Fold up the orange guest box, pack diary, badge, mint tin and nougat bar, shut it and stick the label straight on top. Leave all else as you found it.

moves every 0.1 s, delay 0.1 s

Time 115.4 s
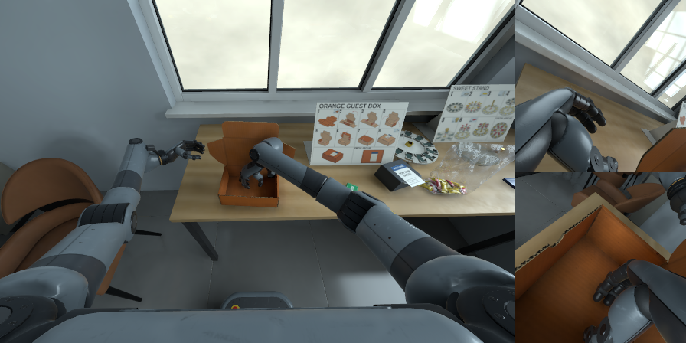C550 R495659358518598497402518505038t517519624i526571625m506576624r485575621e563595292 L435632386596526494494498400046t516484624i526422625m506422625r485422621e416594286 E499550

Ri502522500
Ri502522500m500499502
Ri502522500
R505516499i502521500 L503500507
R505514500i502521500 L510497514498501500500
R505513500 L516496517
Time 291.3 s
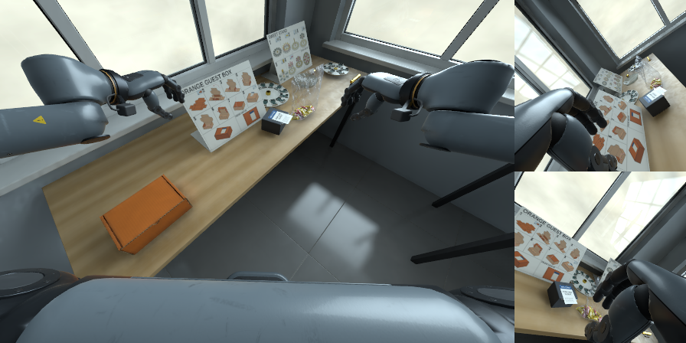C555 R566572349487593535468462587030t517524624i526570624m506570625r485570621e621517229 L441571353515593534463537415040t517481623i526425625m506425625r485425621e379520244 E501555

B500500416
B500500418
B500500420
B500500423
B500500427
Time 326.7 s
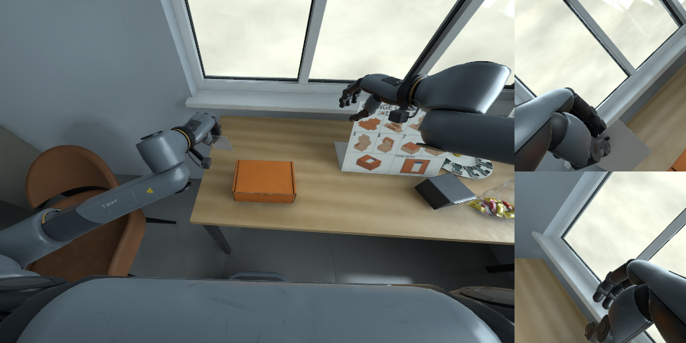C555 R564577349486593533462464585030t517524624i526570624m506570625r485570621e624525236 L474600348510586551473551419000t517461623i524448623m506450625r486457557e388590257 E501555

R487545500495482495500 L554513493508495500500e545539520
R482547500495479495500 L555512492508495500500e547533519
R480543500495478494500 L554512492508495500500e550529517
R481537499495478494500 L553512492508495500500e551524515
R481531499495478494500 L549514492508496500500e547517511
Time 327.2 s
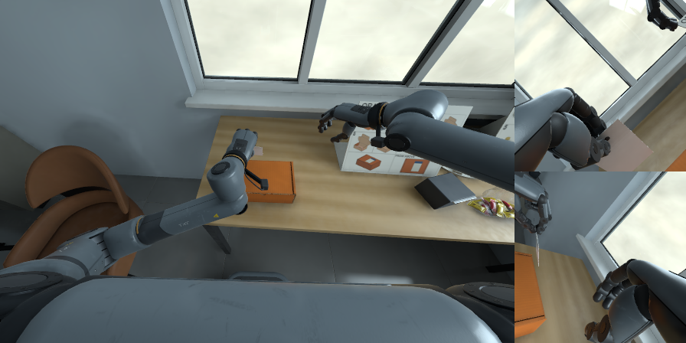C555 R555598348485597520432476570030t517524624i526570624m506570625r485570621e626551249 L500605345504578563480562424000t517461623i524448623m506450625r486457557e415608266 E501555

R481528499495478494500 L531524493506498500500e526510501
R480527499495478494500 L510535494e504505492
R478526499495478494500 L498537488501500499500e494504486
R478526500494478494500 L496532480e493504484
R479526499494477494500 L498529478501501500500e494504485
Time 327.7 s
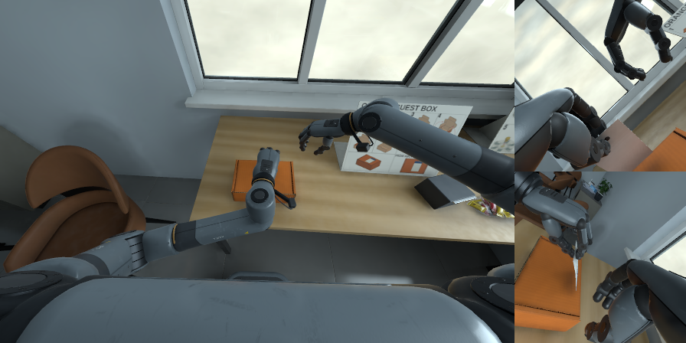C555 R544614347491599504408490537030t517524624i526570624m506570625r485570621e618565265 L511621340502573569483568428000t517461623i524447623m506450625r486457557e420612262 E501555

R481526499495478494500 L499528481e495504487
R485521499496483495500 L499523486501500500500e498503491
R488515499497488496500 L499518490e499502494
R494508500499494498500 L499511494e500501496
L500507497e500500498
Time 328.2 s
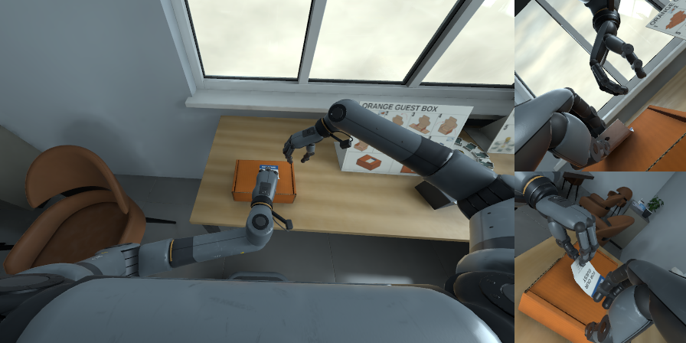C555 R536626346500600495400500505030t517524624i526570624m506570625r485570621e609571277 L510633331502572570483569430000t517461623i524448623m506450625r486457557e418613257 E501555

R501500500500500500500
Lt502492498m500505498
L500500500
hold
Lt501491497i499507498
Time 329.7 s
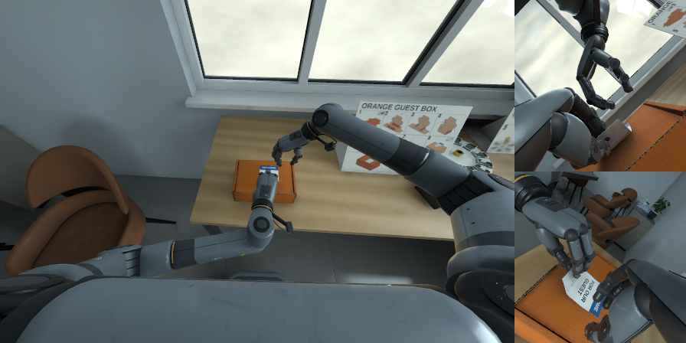C555 R523629346500600494400500505030t517524624i526570624m506570625r485570621e602575282 L511634332501572570484569429000t517462623i524448624m506450625r486457557e420614257 E501555

R465510498 L500500501
R478513499
R493517499
R500516499
R501512500 L501500500
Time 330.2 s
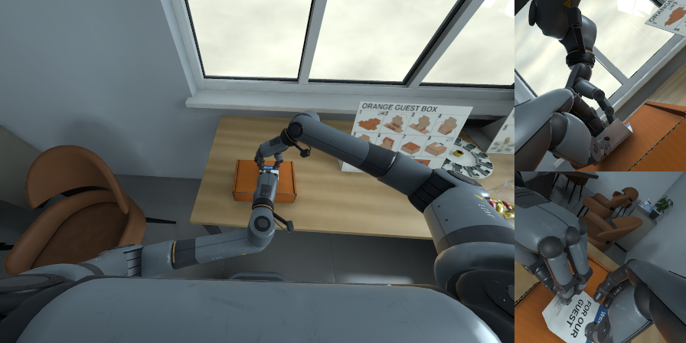C555 R511636345500600494400501505030t517524624i526570624m506570625r485570621e596580285 L511634332501572570484569429000t517462623i524448624m506450625r486457557e420614257 E501555

R500507500
R500505500
hold
hold
R501502500
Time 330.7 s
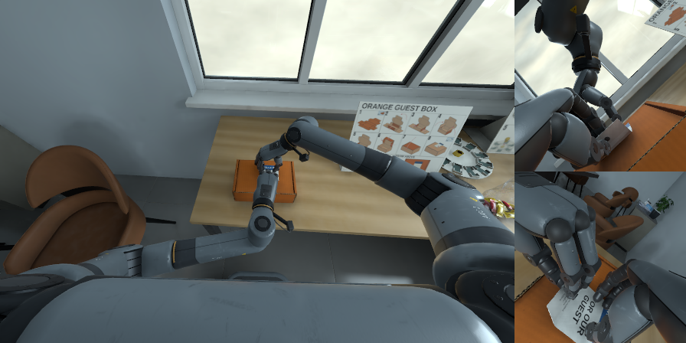C555 R511639345500600495400500505029t517524624i526569624m506570625r485570621e595581285 L511634332501572570484569429000t517462623i524448624m506450625r486457557e420614257 E501555

R501505500
R501506500i500501501m500501500
R501508500
hold
R502509500i500503501
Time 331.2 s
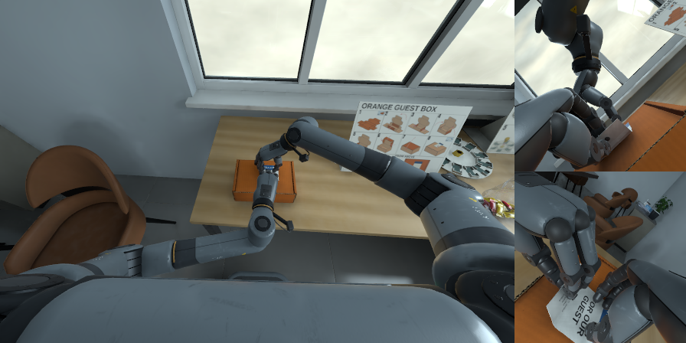C555 R510639346499600495400499505029t517523624i525568624m506569624r485570621e595581285 L511635332501572570484569429000t517462623i524448624m506450625r486457557e420614258 E501555

hold
hold
Ri500504501 L500497502t501495499i500503499m500503499
Rm500502500 L500496503t501500500i500501500m500501500
Rt500501499i500505501 L500496502t500501500i500499500m500499500
L500498501t500501500i500498500m500497500
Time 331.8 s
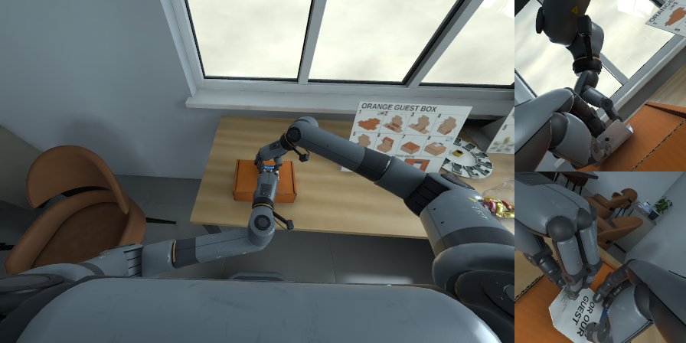C555 R510639346499600495400499505030t517523624i525568624m506571624r485570621e595581285 L511633333501572570484569429000t517465624i524448624m506451625r486457557e420614258 E501555

Lt500500499i500497500m500496500
Ri500505501m500500501 Lt500500499i500496500m500496500
R501509499i500506501 Lt500505499i501492501m500489500r500501504
Ri500503501m500501501 Lt500506499i501492501r500501505
Rt500504500i500499500m500500501 Lt500506499r500501505
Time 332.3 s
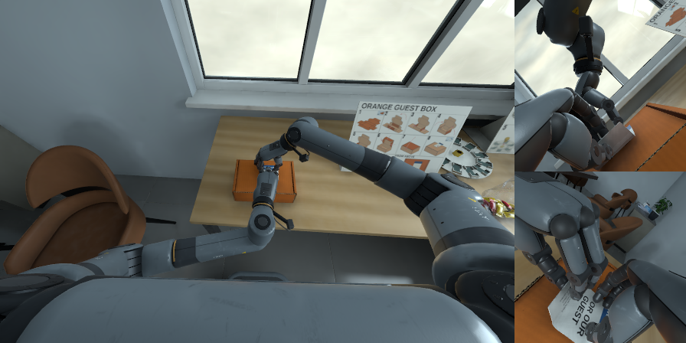C555 R510639346498600495400499505029t517524623i525568624m506570624r485570621e595581285 L511633333501572570484569429015t517471624i525440625m506440625r487458560e420614258 E501555

Rt500507499i500497500m500499500 Li500497500r500501505
Lt499501500r500501505
R502510500i500498500 Li500499500r500501504
R503509500t500501500i500501500 Lt498499500
Rt500498501 Lt498498500
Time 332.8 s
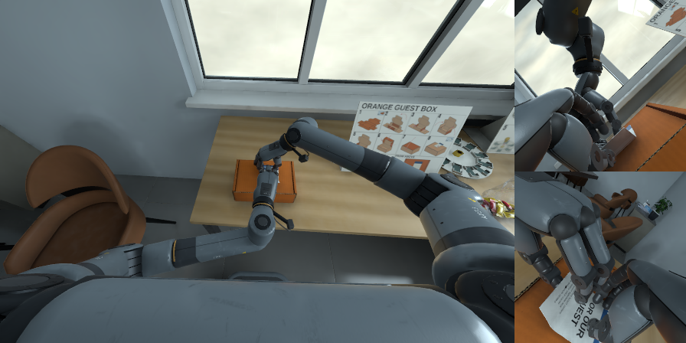C555 R510639346499600495400499505022t517529622i525566624m506569623r485570621e595581285 L511633333501572570484569429022t518475624i525437625m506437625r487459566e420614258 E501555

Rt500497501 Lt498497499
R503510500t500496501i500502500
L500499499t498497500
Rt500495501i500502501m500501501 L500497497t498497500
L500496496
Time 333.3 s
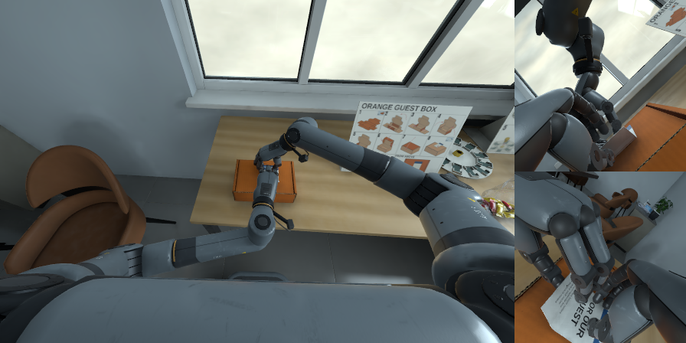C555 R510639346499600495400499504022t517530622i525567624m506569623r485570621e595581285 L511633333501572570484569429021t517474624i525437625m506437625r487459566e420614258 E501555

Ri500502501 L499497494
L499498493t499496499
L500497492
L500497492t499496498
R503509499 L501497492t499496498
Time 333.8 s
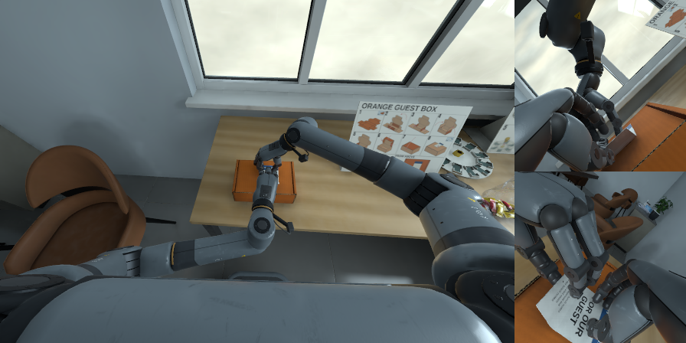C555 R510639345499600495400499504023t519528623i525568624m506569623r485570621e595581285 L510633330501571570484569429020t516473624i525437625m506437625r487459566e419614256 E501555

L501497492t499496498
R503509500 L501497492
L501497491
Lt500496499
L501497495
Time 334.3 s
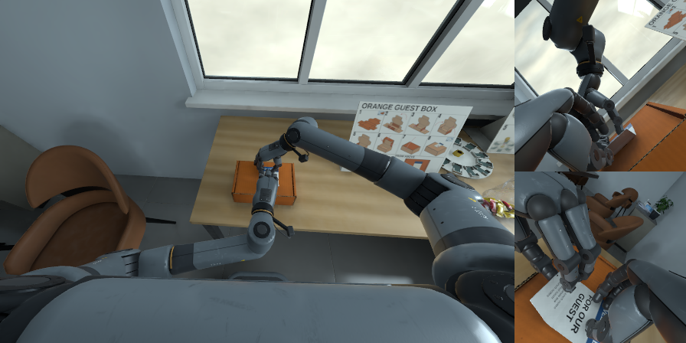C555 R510639345499600495400500504025t519527623i525568624m506569623r485570621e595581285 L510633327501571570484569430018t516472623i525437625m506437625r487459566e419615255 E501555

hold
Lt501497499
Lt501498499
L501498498
L501498496t501499500
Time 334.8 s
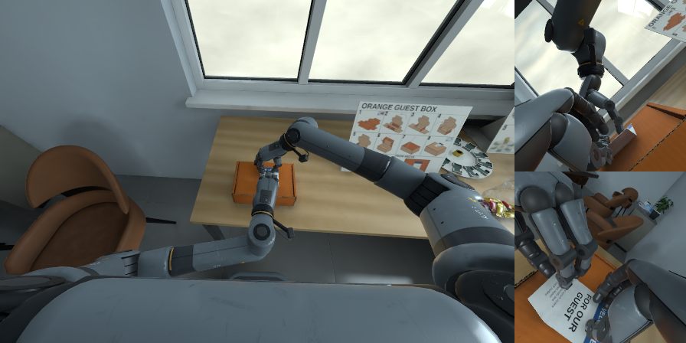C555 R510639345499600495400500505025t519527623i525568624m506569623r485570621e595581285 L510632326501571570484569430016t516470623i525437625m506437625r487459566e419615255 E501555

L500500495
L500501496t500500501
R502510500 L500501496
L500501496
L500501496
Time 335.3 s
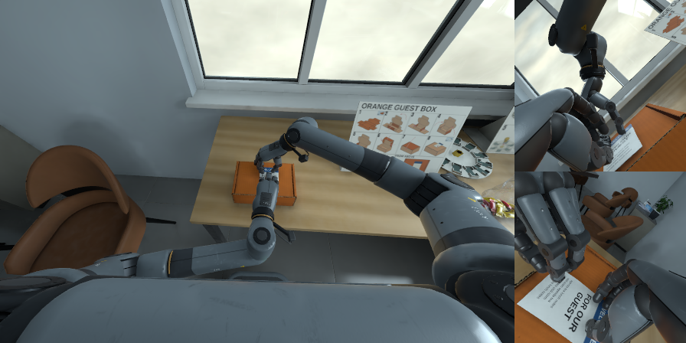C555 R510639346499600496400500505025t519527623i525568624m506569623r485570621e595581285 L510632323501572570484569429016t517470623i525437625m506437625r487459566e418615253 E501555

L500501496e499500501
L500501497
hold
hold
hold
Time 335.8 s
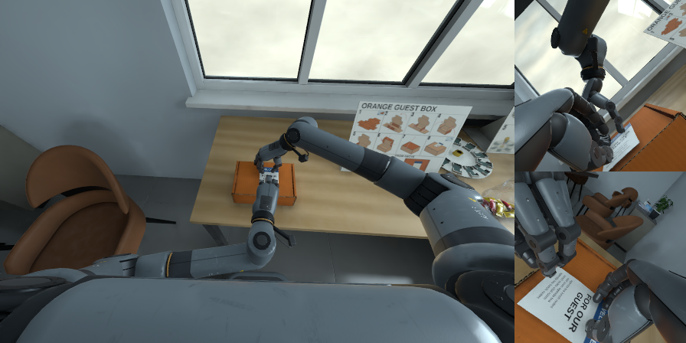C555 R510639346499600496400500505025t519527623i525568624m506569623r485570621e595581285 L510632321501572570484569429016t517470623i525437625m506437625r487459566e418615253 E501555

hold
hold
L500502503
L500502504
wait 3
L495492500
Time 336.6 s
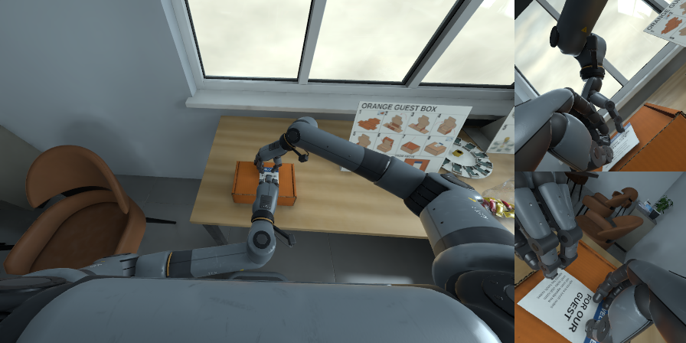C555 R510639346499600496400500505025t519527623i525568624m506569623r485570621e595581285 L510632322501572570484569429016t517470623i525437625m506437625r487459566e418615253 E501555

R503509500 L489482499499500500500
R503505500 L477477501496501500500
R502499500 L466475505493502499500e466482496
R502493496 L459477508491503499500e458474496
R501489491t499498501i500501500 L457480509490504499500e456469495
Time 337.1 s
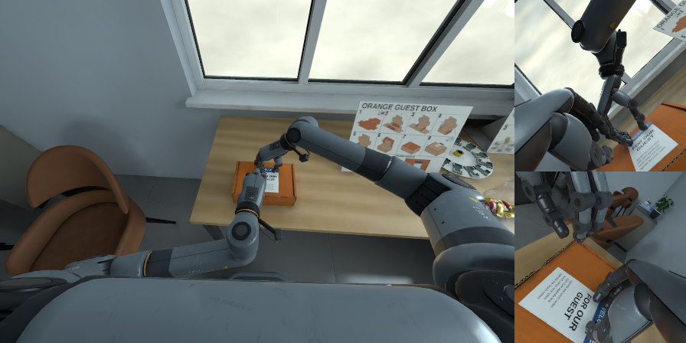C555 R511638344500600495400500505028t517525623i526569625m506570624r485570621e596580284 L496621322504578563483562424016t517470623i525437625m506437625r487459566e403607250 E501555

R501490484 L455481510490504499500e455463493
R501494480t500499500 L455482511491503499500e456457493
R500498482 L456485514492503499500
R501501487 L455486517493503499500
R500502493 L455487518494502499500
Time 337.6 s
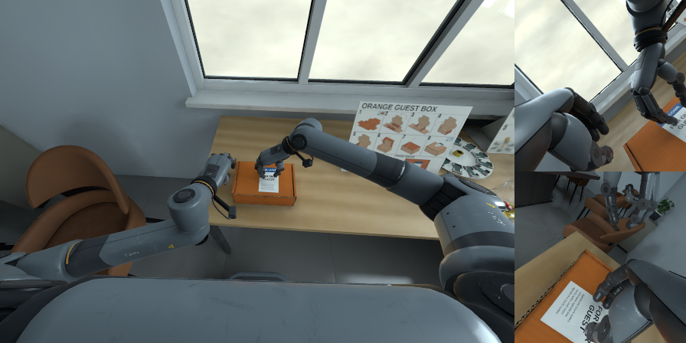C555 R511635336500600495400500505030t517524623i526570625m506570624r485570621e601580280 L472612329510587548478549416016t517470623i525437625m506437625r487459566e380582246 E501555

L457488517494502500500
L465490513495501500500e483447492
L475492510497501500500
L487496506
hold
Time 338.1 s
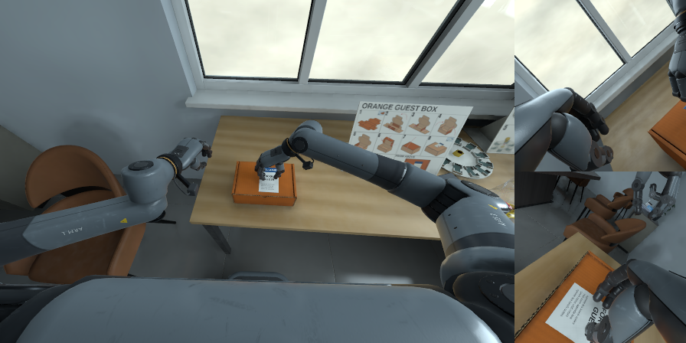C555 R511636335500600495400500505030t517524623i526570625m506570624r485570621e601580280 L456607335511591541475542413016t517470623i525437625m506437625r487459566e372559242 E501555

L499500500500499500500
hold
hold
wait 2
L501500499
L501499498
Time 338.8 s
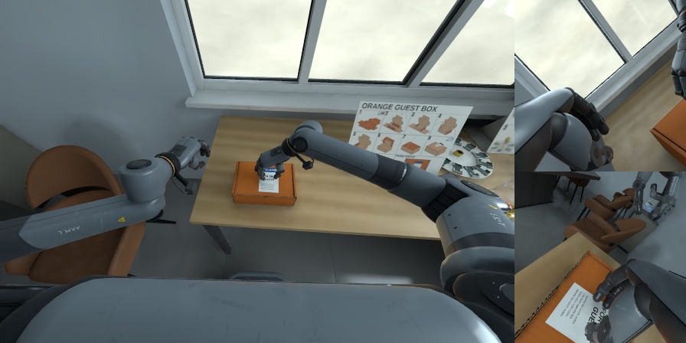C555 R511636335500600495400500505030t517524623i526570625m506570624r485570621e601580280 L456607335511591541476542413016t517470623i525437625m506437625r487459566e372559242 E501555

hold
hold
hold
R500505498500501500500
R499510497
R499513497500501500500
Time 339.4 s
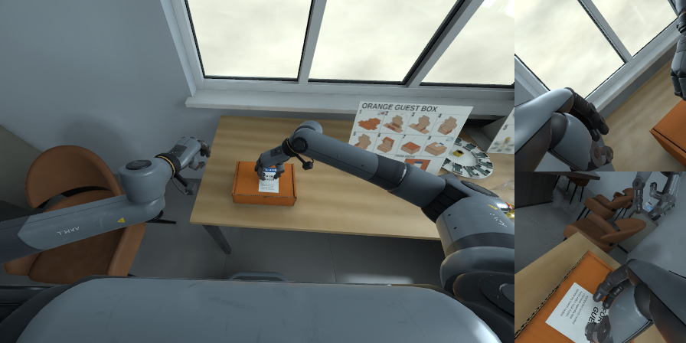C555 R511637335500600495400500506030t517524623i526570625m506570624r485570621e601581279 L456607335511591541476542413016t517470623i525437625m506437625r487459566e372559242 E501555

R500512499
R500508500
R501506500500500500500
R501498500m500501501
R501491499
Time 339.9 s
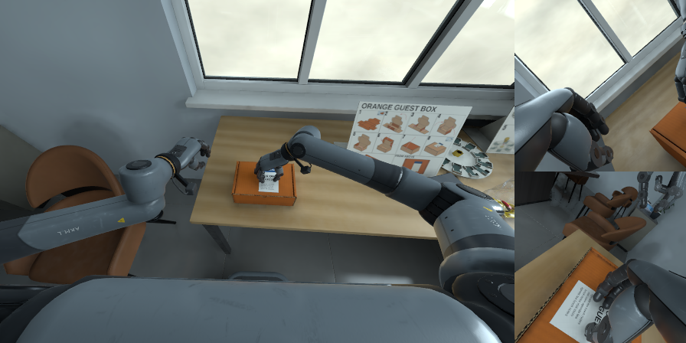C555 R511639335500600495400500506030t517523623i526570625m506570624r485570621e601581279 L456607335511591541476543413016t517470623i525437625m506437625r487459566e372559242 E501555

R500485496
R499486490
R499493484
R499501482
R499508487
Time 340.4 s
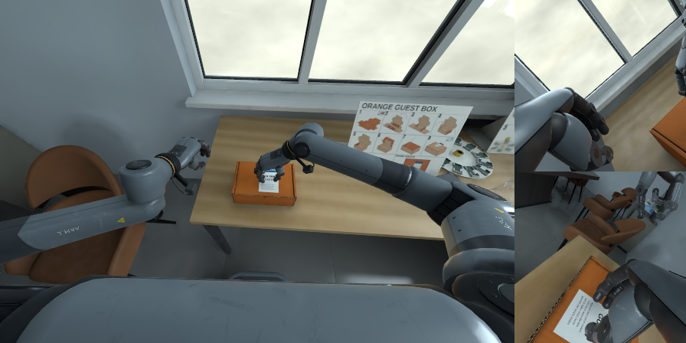C555 R511635329500600495400500506030t517524623i526570625m506571625r485570621e604580277 L456607335511591541476542413016t517470623i525437625m506437625r487459566e372559242 E501555

R499512493
R500514497
R500514499
R500509499
R501504500m500501501
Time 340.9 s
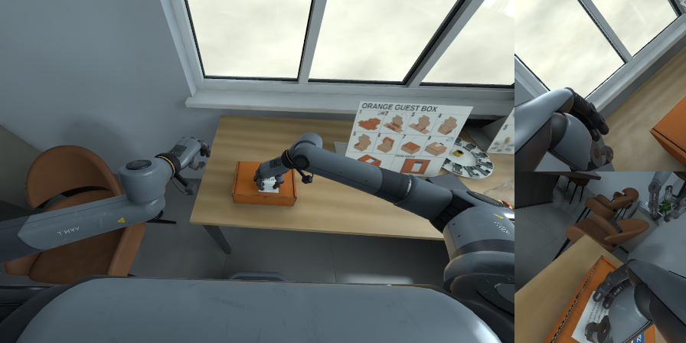C555 R510640327499600496400500506030t517523623i526570625m506569624r485570621e604582275 L456607335511591541476543413016t517470623i525437625m506437625r487459566e372559242 E501555

R501497500
R503486500
R510470500
R518461498500501500500
R529466498501505501500e524474485
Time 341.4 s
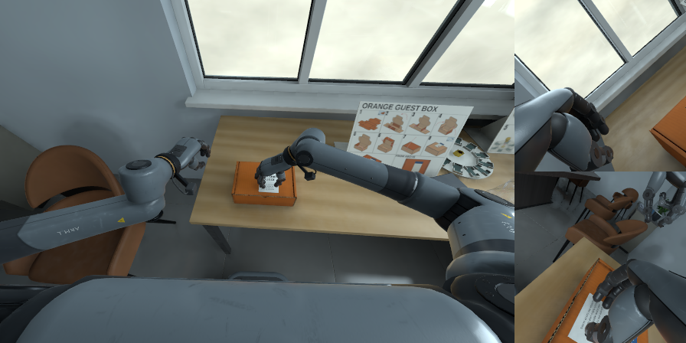C555 R513631326499600495400500507030t517524623i526570625m506570625r485570621e609577273 L456607335511591541476542413016t517470623i525437625m506437625r487459566e372559242 E501555

R538474500501509502500
R544481500501511502500
R547484501501512502500
R548485501501513501500
R547486500502513501500
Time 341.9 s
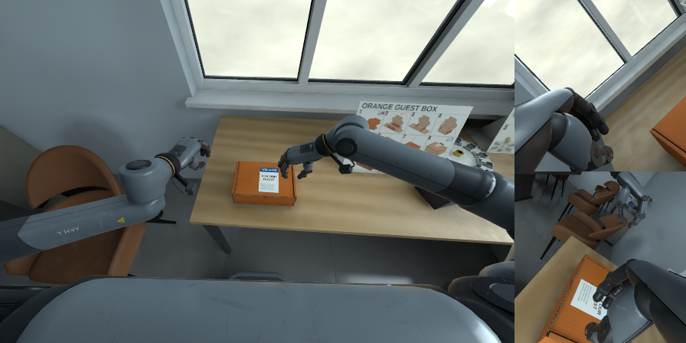C555 R538617327495600499404496528030t517524623i526570625m506570625r485570621e623561256 L456607335511591541476542413016t517470623i525437625m506437625r487459566e372559242 E501555

R546486500502513502500
R546486500502513502500
R538489501501510501500
R526493501500507501500
R513496501
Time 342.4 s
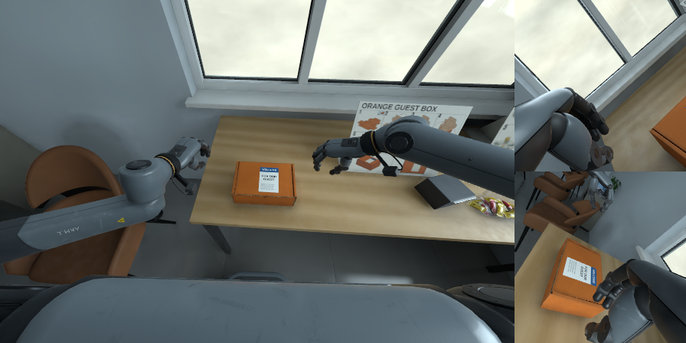C555 R558611327493600503412492546030t517524623i526570625m506570625r485570621e627542241 L456607335511591541476542413016t517470623i525437625m506437625r487459566e372559242 E501555

hold
R501500500
hold
Rt500497500i500503500m500503500r500503500 Lt500503500i500497500m500497500
Rt500491500i501508500m500508500r499509500 Lt500508500i501492500m500491500
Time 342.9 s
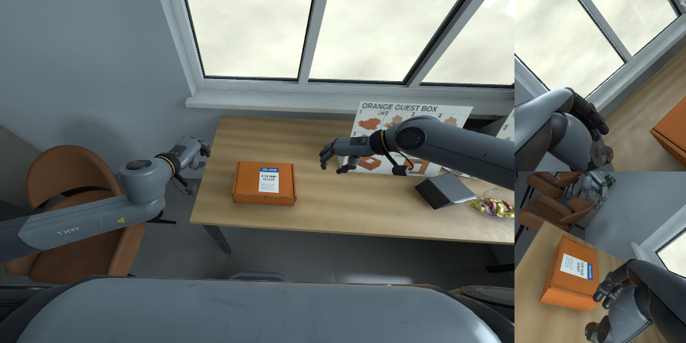C555 R561611327492600503412492547033t517523623i526572625m506572625r485572621e627541241 L456607335511591541476542413019t517471623i525436625m506436625r487459566e372559242 E501555

Rt500486500i501514500m500513500r499513500 Lt500513500i501486500m500486500
Rt500487500m500512500r499512500 Lt500517500i502483500m500483500
hold
hold
Rt500499500
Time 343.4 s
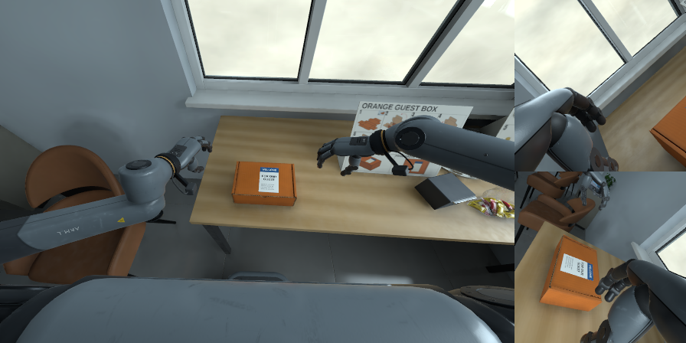C555 R561611327492600503412492547060t517509623i527584625m506585625r484585621e627541241 L456607335511591541476542413054t517488623i527418625m506418625r487459566e372559242 E501555

hold
hold
hold
hold
hold
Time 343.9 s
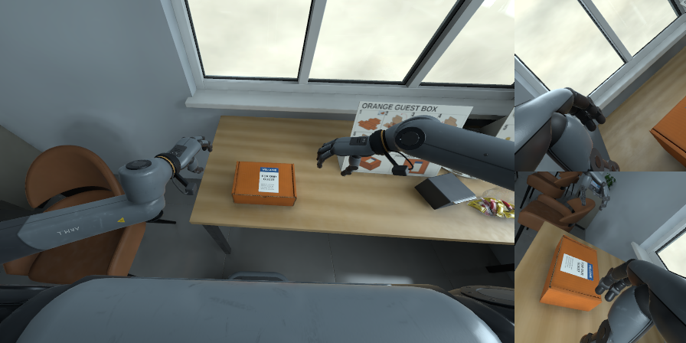C555 R561611327492600503412492547060t517508623i527584625m506585625r484585621e627541241 L456607335511591541476542413055t517489623i527418625m506417625r487459566e372559242 E501555

hold
hold
hold
hold
hold
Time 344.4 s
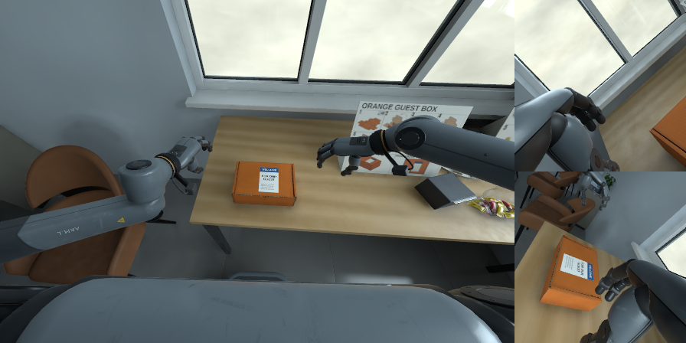C555 R561611327492600503412492547060t517508623i527584625m506585625r484585621e627541241 L456607335511591541476542413055t517489623i527418625m506417625r487459566e372559242 E501555

done
